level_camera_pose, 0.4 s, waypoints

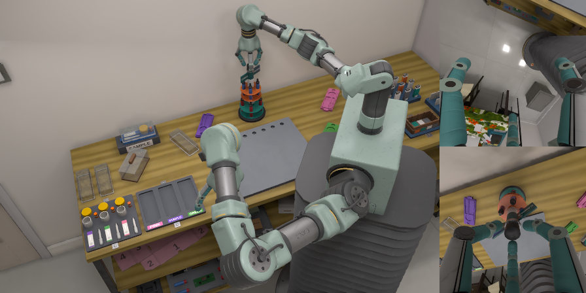R 37 1145 1546, 0 100 0, 89 0 -46, 40, tips 0 -28 146, 24 14 147, -24 13 147. L -57 966 699, 0 100 0, 36 0 93, 142, tips 0 82 147, 71 -41 147, -71 -41 147. Base. Camera 1429, -6 73 68, 100 8 0
R509786636500600500589500454040t500500500i500500500m500500500 L486741425500600500536500593142t500500500i500500500m500500500 B500500500

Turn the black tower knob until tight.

R509786637500600500587500450026t500509500i495497500m505498500
